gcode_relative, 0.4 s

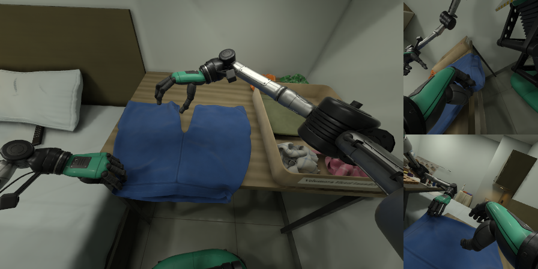R 562 17 949, -26 52 -81, 5 85 53, 62, tips 15 8 124, 21 85 125, 4 85 125, -13 86 122, -27 88 109. L 383 200 808, -3 -34 -94, 6 94 -34, 0, tips 14 -52 119, 27 -55 125, 4 -59 126, -13 -51 122, -27 -53 110. Base. Head -9 40. Camera 148 -13 1269, 65 -11 -75, -15 -99 2

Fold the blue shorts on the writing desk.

T1 G91 G1 X0.0 Y0.0 Z0.0 A0.0 B0.0 C0.0 S62.0
T2 G91 G1 X-3.7 Y-27.1 Z0.2 A0.1 B0.0 C-4.0 S0.0
M100 (base) 16.3 1.2 3.8
